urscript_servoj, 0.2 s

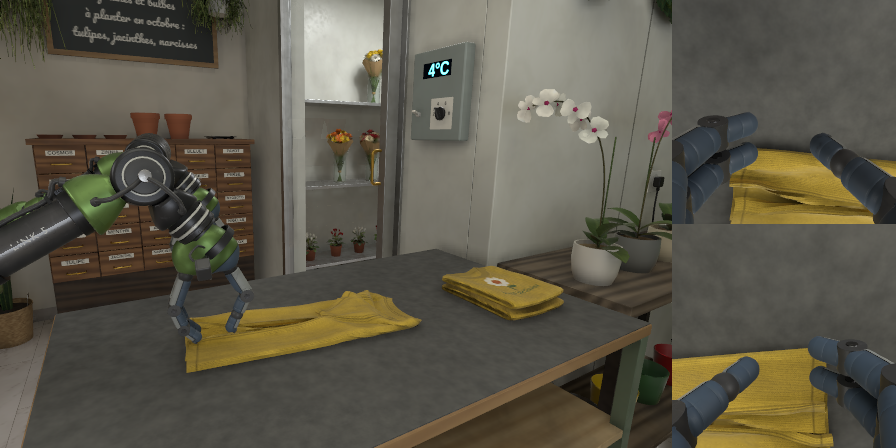R joints -17 11 106 -10 -76 -166, 575 -91 887, 3 1 -100, -100 -3 -3, 34, tips 0 -26 146, 12 25 147, -12 25 147. L joints -8 8 113 -10 -78 -166, 565 169 907, 7 -1 -100, 99 12 6, 35, tips 0 27 145, 12 -26 146, -12 -25 146. Torso joints 605. Base. Camera 571 -671 1166, 31 93 -22, 95 -32 1
servoj([-0.2937, 0.2005, 1.8421, -0.1751, -1.3326, -2.8974]) # right
rq_move(187) # right
set_thumb([0.000, -0.026, 0.146]) # right
set_index([0.012, 0.025, 0.147]) # right
set_middle([-0.012, 0.025, 0.147]) # right
servoj([-0.1461, 0.1406, 1.9753, -0.1720, -1.3690, -2.9060]) # left
rq_move(183) # left
set_thumb([0.000, 0.027, 0.145]) # left
set_index([0.012, -0.026, 0.146]) # left
set_middle([-0.012, -0.025, 0.146]) # left
set_torso([0.605])
set_base([0.000, 0.000, 0.0000])

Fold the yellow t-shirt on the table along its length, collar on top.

servoj([-0.3243, 0.2005, 1.8607, -0.1629, -1.3583, -2.9132]) # right
rq_move(186) # right
set_thumb([0.000, -0.025, 0.145]) # right
set_middle([-0.012, 0.025, 0.146]) # right
servoj([-0.2060, 0.1500, 1.9646, -0.1728, -1.3958, -2.9013]) # left
rq_move(196) # left
set_thumb([0.000, 0.024, 0.145]) # left
set_index([0.012, -0.024, 0.146]) # left
set_middle([-0.012, -0.024, 0.146]) # left
set_base([0.000, 0.000, -0.0002])
